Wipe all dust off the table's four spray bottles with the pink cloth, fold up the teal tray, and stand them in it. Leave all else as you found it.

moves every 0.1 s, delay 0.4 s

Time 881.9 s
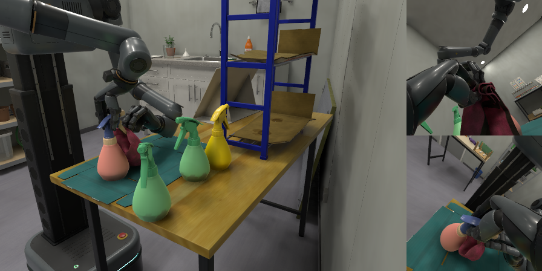C519 R429560447497600496417500555011t517529624i524558625m506555625r487551621e376481413 L432567464455521413510598518002t518470623i524451624m506453625r488456619e410544570

L510500493t501482495i499513495m500506497r500499500
L494499500t501478493i499515493m500507496r500500499
Rt501539483r500497499 L490499503t502475491i499517492m500508496r500501499
Lt502472489i498519491m500509495
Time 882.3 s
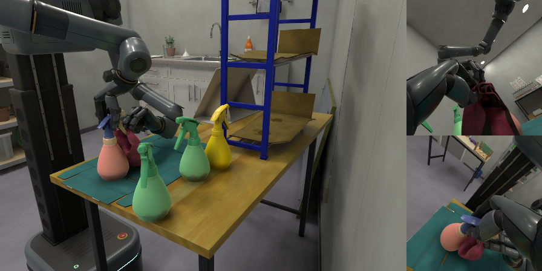C519 R430560446497600496417500555011t517529624i524558625m506555625r487550620e376481413 L438567461455520413509598518002t518470623i524451625m506453624r488455620e414543565

L498500500t503469486i498521489m500510494
Lt503467485i498523488m500511494r500501499
hold
hold
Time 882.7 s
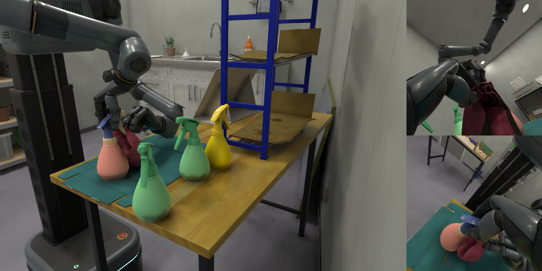C519 R429560447497600496417500555011t517529624i524558625m506555625r487551621e376481413 L436567462455521413510598518001t518469623i524450625m506453624r488456619e413544566

L502500504e505498505
L506501511e507498510
R500498501 L509501517e505498512
R500494500r500494497 L511500522t503471488i498520490m500510494r500499501
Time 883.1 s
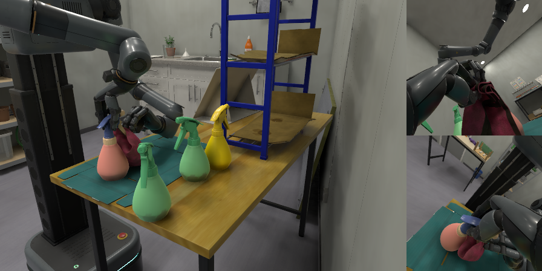C519 R429560447497600496417500555011t516529624i524558625m506555625r487551621e376481413 L436567462455521413510598518001t518469623i524450625m506453624r488457618e412544567

R499493500500494500500 L512498511502505500500t501479493i499516493m500507496r500498501
R497495501500486500500 L513497493504512501500t501486496i499512495m500505497r500497502
R495497502500476500500 L513496481505517501500t501485495r500498501
R494500501501467500500e510494506 L513497479506517501500t501485495
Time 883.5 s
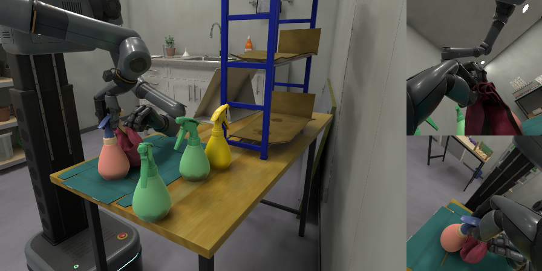C519 R429559447497600496416500555011t515529624i524557625m506556625r487552621e376480413 L439567468455521413510598518001t518469623i524450625m506452625r488457618e414543572

R494500501500468500500 L512496479507517501500t501482494i499512495m500506497r500501500
R495499502500475499500 L511495480507517501500t501484496i499510496m500505498
R496502502500485500500 L500499481504512500500t501481494i499512495m500505497
R498507500500494500500 L486505480t501483495i499511495e507492479
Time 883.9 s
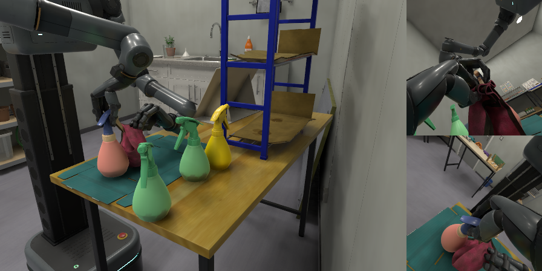C519 R427558447498600496403499524011t515529624i524557625m506556625r487552621e379478414 L444566463438525426513597523002t518471623i524452624m506453624r488454620e428539561

R500508500 L480508482t501481494i499512495e498499491
R500505501 L481507485t501484496i499510496m500504498e494501492
Rt505538483m500488494 L484506488e493501492
L487505490e495501494
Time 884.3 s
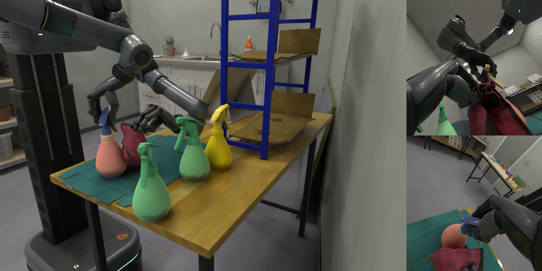C519 R426558448500600495400499499011t515529624i524557625m506556625r487552621e380478415 L444566456426529440516595526002t518471623i524452624m506453624r488455620e437533548

L493504493501500500500e497500497
L497502497t501483495e498500499
R500502500500500500500 Lt501479493i499513494m500506497
R500502500 Lt502476491i499515493m500507496
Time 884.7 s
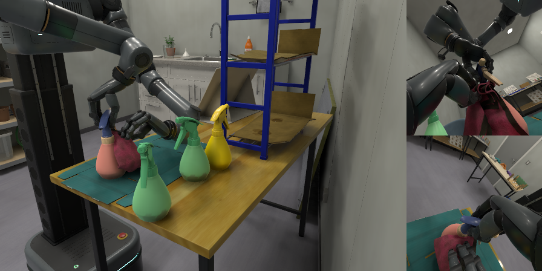C519 R426560448500600495400500499011t515529624i524557625m506556625r487552621e380479416 L437568450426529439516595526002t518471623i524452624m506453624r488455620e436533544

Lt502472489i499518491m500508495r500501499
hold
Lt503470488i498520490m500509495r500501499
L495500503t503467486i498522489m500510495r500501499
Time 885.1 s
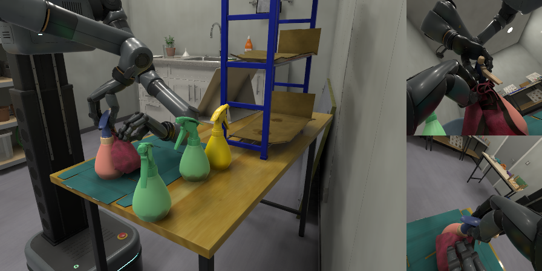C519 R426560448500600495400500499011t515529624i524558625m506556625r487552621e380479416 L436569449426530440516595527001t518470623i524451624m506453624r488456619e435533543

L491500508t503466485m500510494
L489501512
L487501513
L493500506
L502499495
L509498485
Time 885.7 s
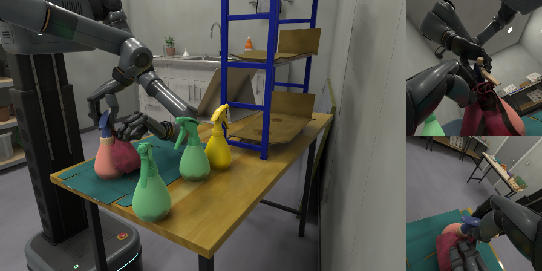C519 R426560448499600495400499499011t515529624i524558625m506556625r487553621e380479416 L434569451426530439516595527001t517470623i524452624m506453624r488457618e433536548

L513498481
L506499490
L494499505
L488500514
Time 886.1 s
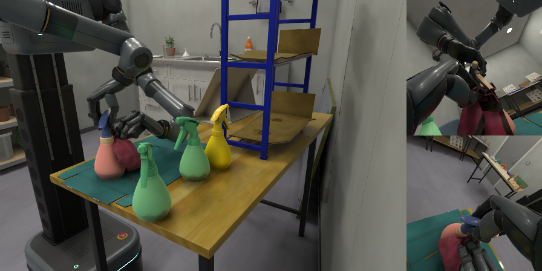C519 R426560448500600495400500499011t516529624i524558625m506556625r487552621e380479416 L433569452426530440516595527001t518470623i524452624m506453624r488457618e433535547

L486501516
L493502506
L503504494
L510504485
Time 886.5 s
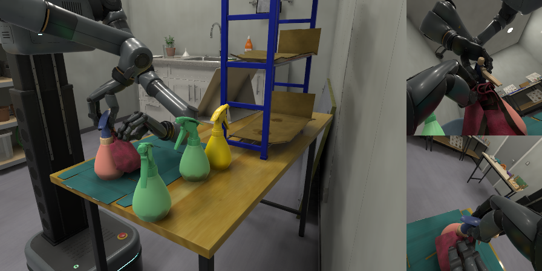C519 R426560447499600495400499499011t516529624i524558625m506556625r487552621e380479416 L435568450426530440516595527001t518470623i524452624m506453624r488457618e434534545

L513503483
L505502492
Rt506538483 L494502505
L488501514
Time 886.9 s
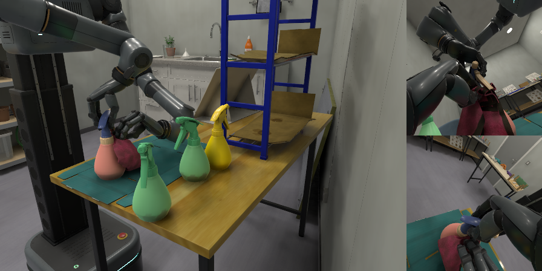C519 R426560447500600494400500499011t516529624i524558625m506556625r487552621e380479416 L433569452426530440516595527001t518470623i524451624m506453624r488457618e433535545

L486500516
L493499506
L504498493
L510497485
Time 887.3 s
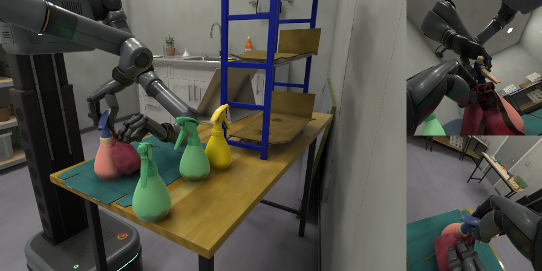C519 R426560447499600495400499499011t516529624i524558625m506556625r487552621e380479416 L434570451426530440516595527001t518470623i524451624m506453624r488457618e432535546

L511498484
L507500489
L503500494
hold
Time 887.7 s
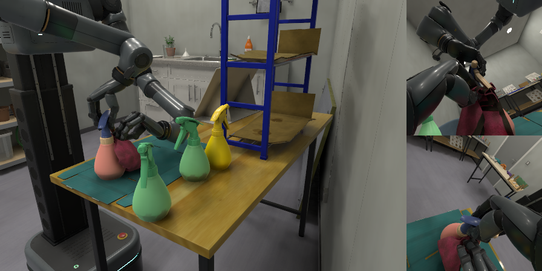C519 R426560447500600495400500499011t516529624i524558625m506556625r487552621e380479416 L434569452426530440516595527001t518470623i524451624m506453624r488457618e433535545

hold
L505500504
L511500508
L514500510t503469487i498520490m500509495r500499501
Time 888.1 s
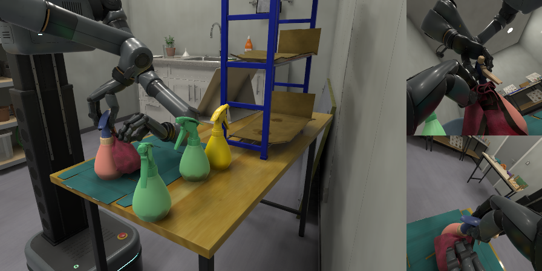C519 R426560447500600495400500499011t516529624i524558625m506556625r487552621e380479416 L436569448426530440516595527001t518470623i524451624m506453624r488457618e435533541

L513498512499500500500t502476491i499516492m500507496r500498501
L504492518495501501500t501484495i499511495m500505498r500498501
L495485523491502502500t501485496r500498501
L490482526489502502500t501483495i499513495
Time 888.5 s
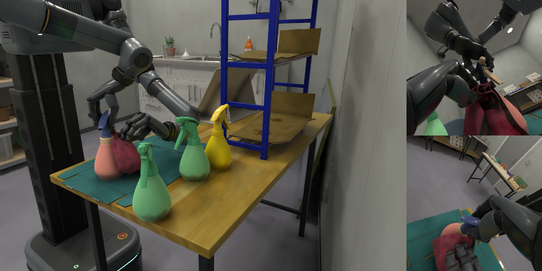C519 R426560448500600495400500499011t516529624i524558625m506556625r487552621e380479416 L439569450426530440516595527001t518470623i524451624m506453624r488457618e436532542

L489483523490502502500t501479493i499515493m500507496
L488491510494502502500t502476491i499517492r500501500e493505511
L488499496t502472489i498518491m500508495e500500501
L489502491t502474490e503498497
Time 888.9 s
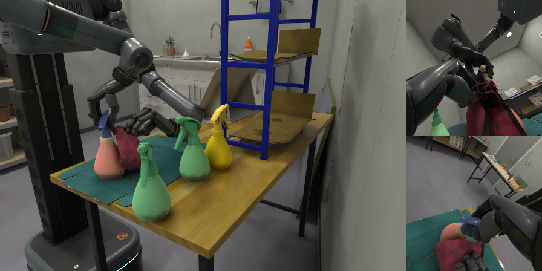C519 R426560447500600495400500499011t516529624i524558625m506556625r487552621e380479416 L440566457425525439515597520002t518470623i524450625m506453625r488455619e435535547

L490503492t501481494i499514494m500506497e502499498
Lt500485495i499512495m500505497r500499500e501499498
Rt505538483i498479491r501492496 L497501498t501483495i499513495
Lt501480493i499515493m500507496r500500499
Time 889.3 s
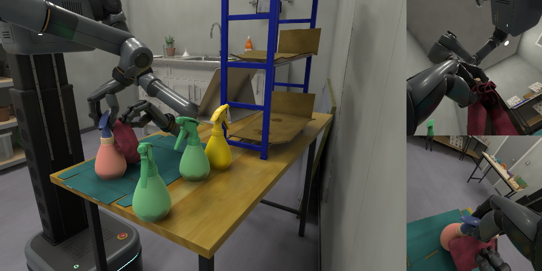C519 R426560448500600495400500499011t516529624i524558625m506556625r487552621e381479416 L435561462423517438514598511001t518470623i524451625m506453624r488455620e431537553

Lt502476491i499516492m500508496r500501500
Lt502472489i499518491m500508495r500501500
Lt502471488m500509495
Lt503469487i498521490r500502499
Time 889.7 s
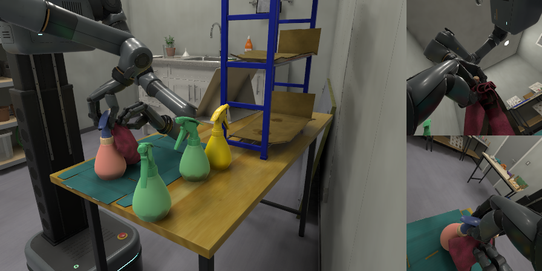C519 R426560448500600495400500499011t516529624i524558625m506556625r487552621e380479416 L433562461423517438514599511002t518470623i524451624m506453624r488455620e432537553

L495500503t503467485i498522488m500510494
L490500509
L486501513i498522489
L485501515
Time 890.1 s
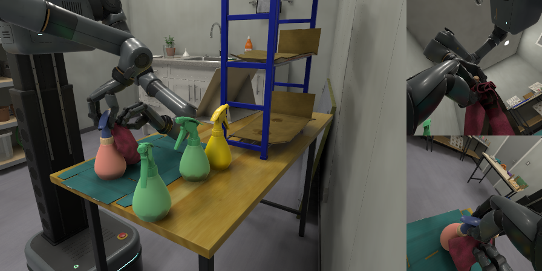C519 R426560447500600495400500498011t516529624i524558625m506556625r487552621e380479416 L433562461423517438514598511001t518469623i524451625m506453624r488456619e432537553

L493501506
L504501493
L511500485t503468486
L511500483t503469487i498521490
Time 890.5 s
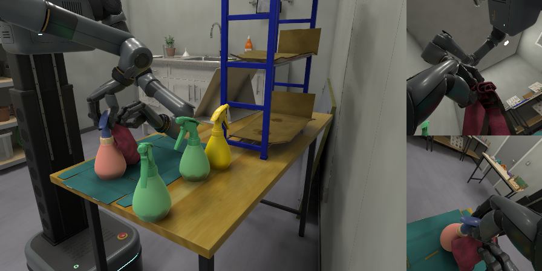C519 R426560447500600495400499498011t515529624i524557625m506556625r487553622e380479416 L430562464423518438514598511001t518469623i524450625m506453624r488457619e429539558

L504501492t503467485i498522488
L494501504
L487501513
L485501515i498522489
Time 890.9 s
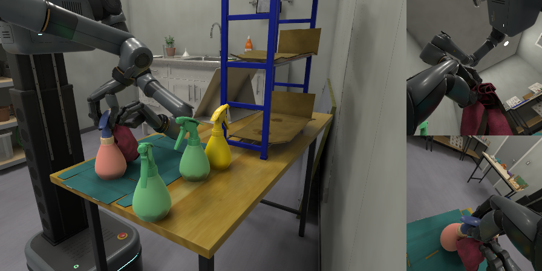C519 R426560447500600495400500499011t516529624i524557625m506556625r487552621e380479416 L431562462423517439513599511001t518469623i524451624m506453624r488457619e430538554

L493501506
L504500493t503468486
L511500485t502475491i499518492m500508496r500499501
L512501484t501479493i499515493m500507496r500498501
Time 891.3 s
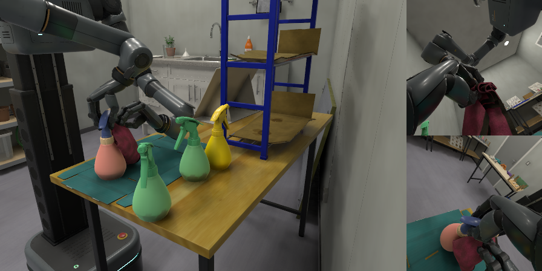C519 R426560447500600495400500498011t515529624i524557625m506556625r487553621e380479416 L429562465423517438514598511001t518469623i524450625m506453624r488457619e427539560

L504500492t502476491i499517492m500508496
L494500504t502472489i499518491m500509495r500500499
L487501512t503468487i498520490r500501499
L485501515t503467485i498522488m500510494
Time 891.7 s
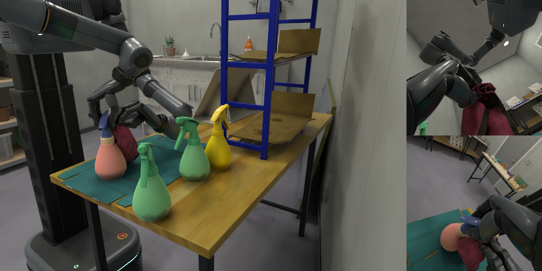C519 R426560447500600495400500499011t516529624i524558625m506556625r487552621e380479416 L430562463423517439513599511001t518469623i524451624m506453624r488457619e429539556

L493500506
L505500494t503468486i498522489
L511500485t502475491i499518492m500508496r500499501
L512501483t501480493i499515493m500507496r500498501
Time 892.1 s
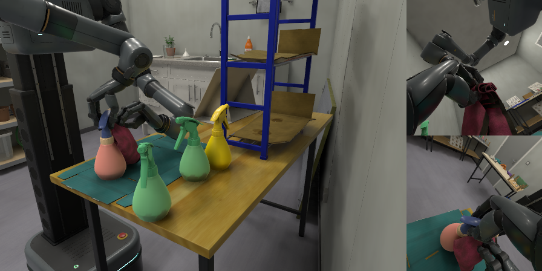C519 R426560447500600495400500499011t516529624i524557625m506556625r487553621e380479416 L429562465423518438514598511001t518469623i524451625m506453624r488456619e426540559

L504501492t502476491i499517492r500499501
L494500505t502472489i498518491m500508495r500501500
L487501513t503468487i498520490m500509495
Rt507538483m500487493 L485501515t503467485i498522488m500510494r500502499
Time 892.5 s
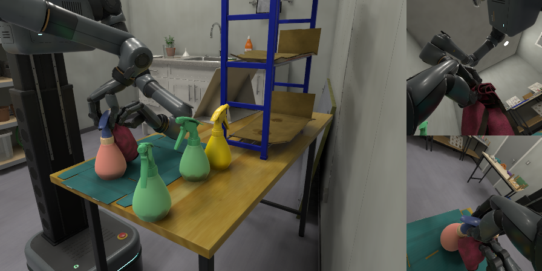C519 R426560448500600494400500499011t516529624i524558625m506556625r487552621e380479416 L430562463423517438513599511001t518469623i524451624m506453624r488456619e428539556

L493501506
L504501494
L510500485t503471488i498520490m500509495
L511500483t502474491i499518492m500508496r500499500
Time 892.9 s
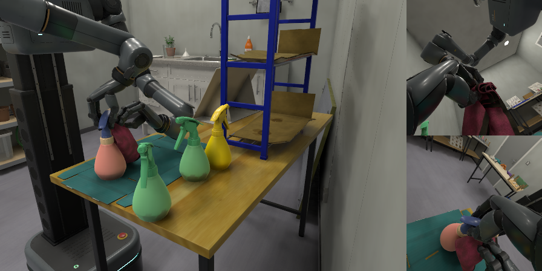C519 R426560447500600495400500499011t516529624i524557625m506556625r487553621e380479416 L429562465423517438514598511001t518469623i524451625m506453624r488456619e426540559

L508500488t502471488i498520490m500509495
L503500494t503468486i498522489m500510494r500501500
Lt503467485r500501500
hold
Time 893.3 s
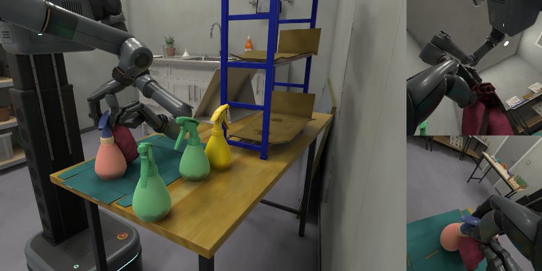C519 R426560447500600494400500499011t517529624i524558626m506556625r487551621e380479416 L430562463423517438513599511001t518469623i524450625m506453624r488457619e428539556

hold
hold
L499501499
Rt504538483 L503501502
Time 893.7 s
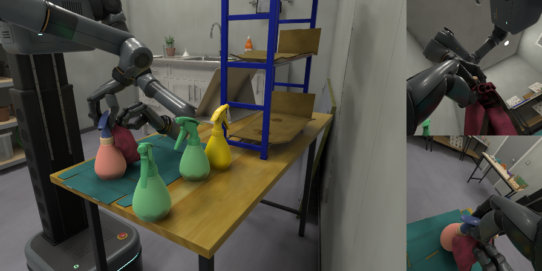C519 R426560447500600494400500499011t517529624i524558626m506556625r487551621e380479416 L432562460423517439514598511001t518469623i524451625m506453624r488457619e430538552

L507500506
R501500501 L513500511
R500499500 L519500515t503470488i498521490m500509495r500499500
R500496500 L523500518t502477491i499516492m500507496
R501492500501502500500 L522501518501500501500t501484495i499512495m500505497r500498501
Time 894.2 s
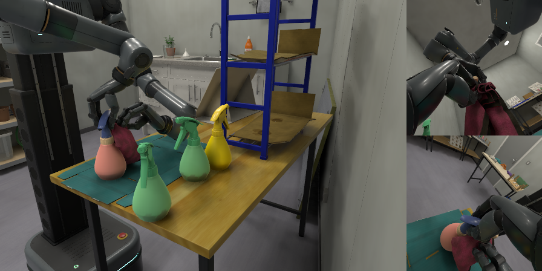C519 R426560447500600494400500499011t517529624i524558626m506556625r487551621e380479416 L434562461423517438514598511001t518469623i524451625m506453624r488457619e430537552

R502484500500509500500 L515504510507498507500t500485496m500505498r500498501
R504477498500519500500 L507507501516495515500i499512495e496504515
R505472497500530500500 L504511497525492522500t501483495i499512495m500506497
R507469496500539501500e486486489 L504513496531491527500
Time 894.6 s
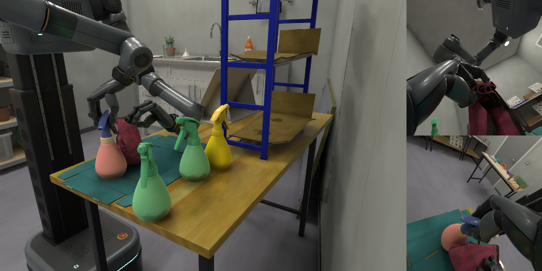C519 R426559448500600495400500499011t517529624i524558626m506555625r487551620e380478415 L442562467423517438513598511001t518469623i524450625m506453624r488457619e434536554

R508468496500542501500e485485489 L504513496533490530500t502479493i499514494m500507496
R509467496500544501500e480485487 L505514496534489531500t503475491i499516492r500501500
R508468495500543500500e477484486 L505514496534489530500t504472490i499517492m500509495r500501499
R508469495500543500500 L505514495534490530500t505469487i498519490m500510494r500502499
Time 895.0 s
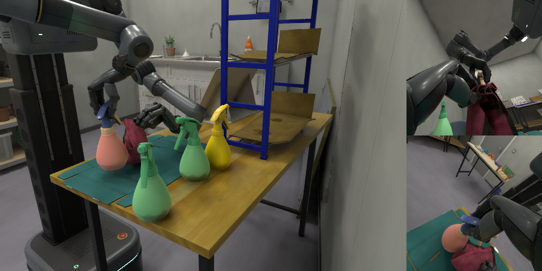C519 R428549447498600495405500533011t517529624i524558626m506555625r487551620e376473412 L446565468424516437488592538002t517470623i524451624m506453625r488455620e430539563

R508468495500543500500 L505514495534489530500t506466485i498521489m500511493
R507469495500542501500e469482489 L506513495533489529500m500512493e528477533
R505475496500535500500e473482492 L505510497528491524500
R504483497501525500500e479487495 L504508498522493518500
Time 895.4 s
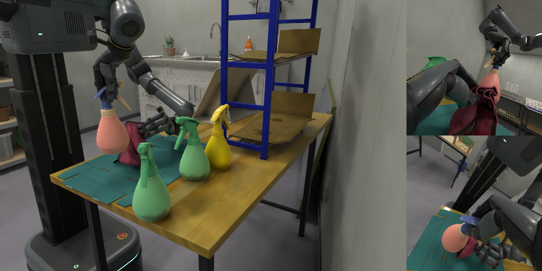C519 R432535445496600497444500583011t517529624i524558626m506555625r487550620e367467406 L448571466426514434447548570001t514470623i524452624m506452625r488456619e426538579

R502491498501513500500t503538483m500488494r500495497e490493498 L502505499512496510500
R500497499e497500499 L501502500504498503500t508468486
Re501500500 Lt508470488i499518491m500512494
Lt507477492i499514493m500510495r500499500
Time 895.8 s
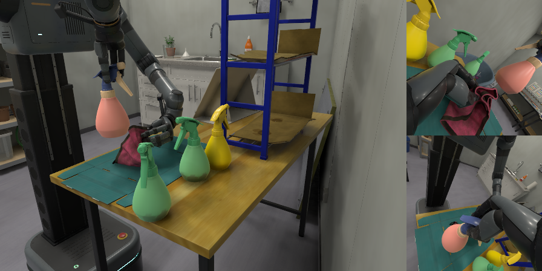C519 R434524444495600499493500600011t517529624i524558626m506555625r487550620e357461403 L450576464429515431430496571000t513469622i524453624m506451625r488457619e436530588

Lt506485496i499510496m500508496r500498501
Lt506486496i499509496m500507496
hold
hold
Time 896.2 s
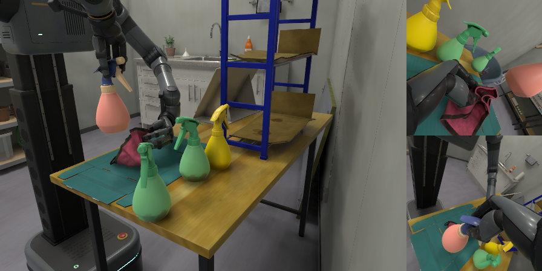C519 R434521443494600501505499600011t516529624i524558626m506556625r487551620e354459402 L451577463430516430428482567000t512469622i523453624m506451626r488457619e442525589

hold
R497501498502492498500 L501500500
R494503495504483495500 L501501501500501500500
R491510492506474491500 L502502500
R488516490507467488500r500496498 L502502500500501499500
R487523488506463486500e503517499 L502502500
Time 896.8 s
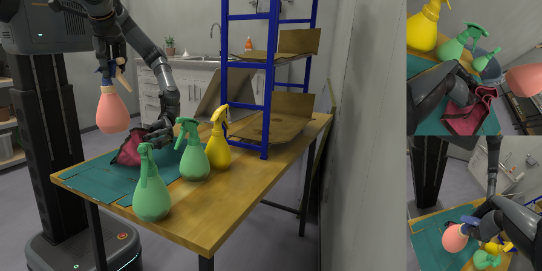C519 R434521443495600501504499600011t516529624i524558626m506556625r487551620e354459403 L450577464430516430428482567002t512470623i523453624m506450626r488455620e442525589

R486528489505462485500e501515500 L502502500500501499500
R486533490504463483500e496516499 L502502501
R485538489503464482500e491516498 L501502501500501500500
R485541488501465480500 L501501500
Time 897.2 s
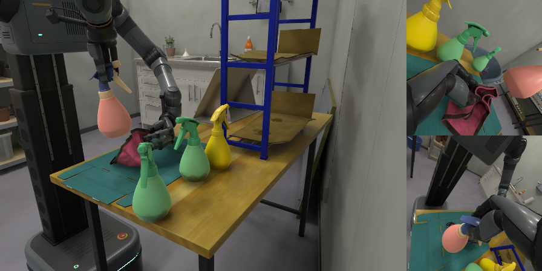C519 R431525441505599509468493594011t516529624i524558626m506556625r487551620e355465402 L451578464429517431429482568002t512470623i523453624m506451625r488455620e442526588

R486543489499466479500 L501502499500501499500
R489537492499473482500 L501502500
R491530494499481486500 L502502501500501500500
R494521495500490491500 L502502501500501500500
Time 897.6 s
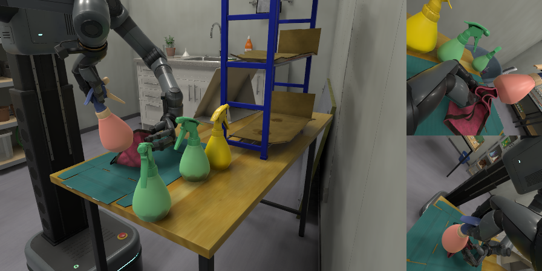C519 R426539436521595523422502563011t516529624i524558626m506556625r487552620e353472402 L452579464429517432430483569002t512470623i523453624m506451625r488455620e442526587

R495516496502496495500 L502502500500501499500
R497511497 L502502500
R499509499 L501503499
R500507500 L495507495500501500500
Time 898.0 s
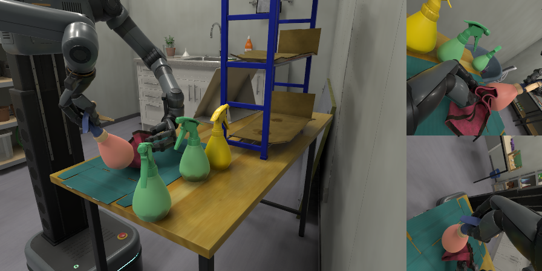C519 R421556432534588534407526525011t516529624i524558626m506556625r487552620e346479401 L453580464428518433431484570002t512470623i523453624m506451625r488455620e442527586

R501505501 L489511491
R501503501 L485510488t506483495i499510495m500508496
R500502501 L485506487t506484496i499510496m500507496
L486504487t506481495i499511495m500508496
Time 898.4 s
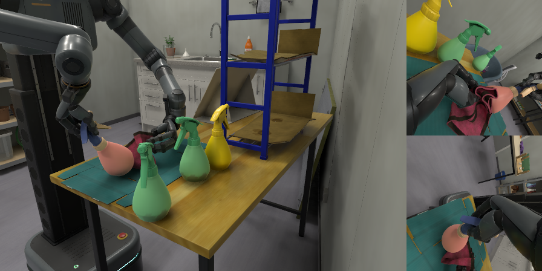C519 R420561431536586536407529524011t516529624i524558626m506556625r487552620e345481401 L453581463427518434431484571002t513470623i523453624m506451625r488455620e441528584

R500502500 L488503488t506485496i499509496m500507496
Re502497500 L490503491
L492502493
L493501495t506483495i499510495m500508496
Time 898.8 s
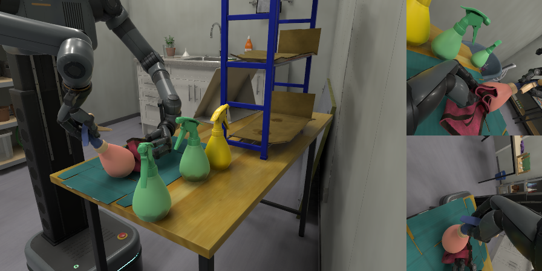C519 R421562431536586536407529524011t516529624i524558626m506556625r487552620e345482401 L447585458427518434432484571002t513470623i523453624m506451625r488455620e439531580

Lt506480494i499512495m500509496r500501500
L496500497500500500500t507476492i499514493m500510495
R501503502 Lt507473490i499516492r500501499
Lt508470488i499518491m500511494r500501499
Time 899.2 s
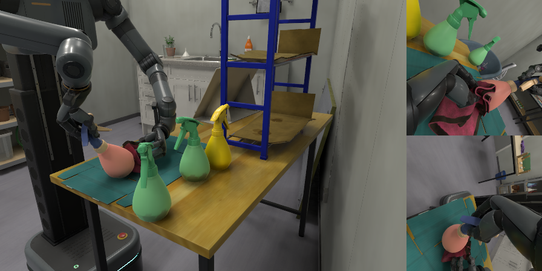C519 R421562431536586536407529524011t516529624i524558626m506556625r487552620e345481401 L444586455427518434432484571001t513470623i524453624m506451625r488455620e439531578

Lt508467486i498520490m500512493r500502499
R501504502
R501505502
hold
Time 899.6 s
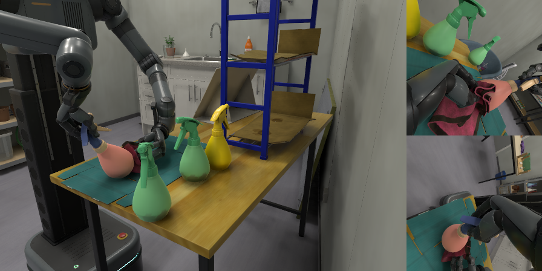C519 R420562431536586536407529524011t516529624i524558626m506556625r487552620e345481401 L444586455427519434431484571001t512469623i523453624m506451625r488456619e439531579

hold
R502505502 L496500498500500501500
L494501503500496503500
Rt505539483r500496498 L492502506500493505500
L500502500500499501500
L510502491499508496500
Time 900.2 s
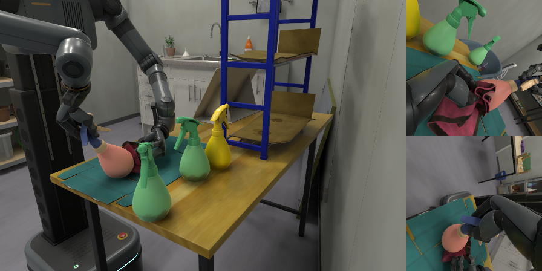C519 R420562431536586536407529524011t516529624i524558626m506556625r487552620e345481401 L444586455427519434431484571000t512469623i523454624m506451625r488457619e439531579

L515502483498512493500
L514502479498513493500
L510502478497512493500
L507501481497510494500
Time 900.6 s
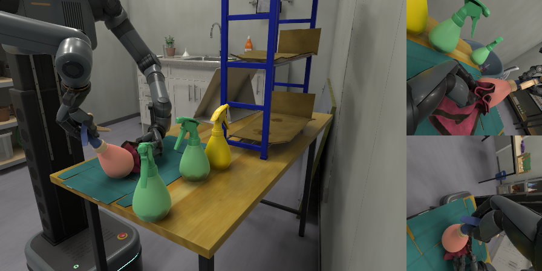C519 R420562431537586536407529524011t516529624i524558626m506556625r487552620e345481401 L442586457430517431429482568000t512469623i523453624m506451625r488457619e437532581

L501498496499502499500
L495495509502493504500
L488495516503489506500
L484497517503488507500
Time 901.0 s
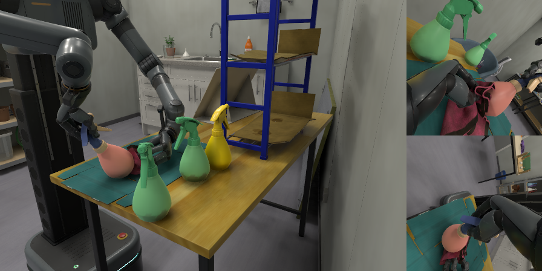C519 R421562431536586536407529524011t516529624i524558626m506556625r487552620e345481401 L448588449420523445442493581001t512469623i523454624m506451625r488457619e441532564

L481500515501488508500
L482501511500489508500
L494501501500498502500m500513493
Rt508539482r500495498 L507502491499507496500
